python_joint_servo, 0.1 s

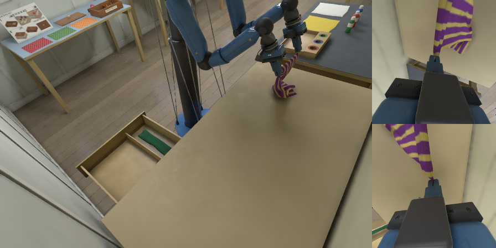R joints -20 15 116 -4 -106 -77, 545 -66 1075, 42 8 -90, 90 6 43, 2. L joints -6 12 121 -1 -107 -90, 544 172 1075, 43 -3 -90, -90 9 -43, 2. Torso joints 771. Base. Camera 811 -938 1698, -50 45 -74, 76 64 -13
right.servo_j([-0.341, 0.267, 2.027, -0.068, -1.853, -1.342])
right.gripper.move(0.002)
left.servo_j([-0.103, 0.210, 2.107, -0.019, -1.872, -1.573])
left.gripper.move(0.002)
torso.move(0.771)
base.move(0.000, 0.000, 0.000)

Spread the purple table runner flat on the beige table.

right.servo_j([-0.309, 0.354, 2.026, -0.077, -1.827, -1.355])
right.gripper.move(0.004)
left.servo_j([-0.105, 0.310, 2.096, -0.028, -1.848, -1.557])
left.gripper.move(0.000)
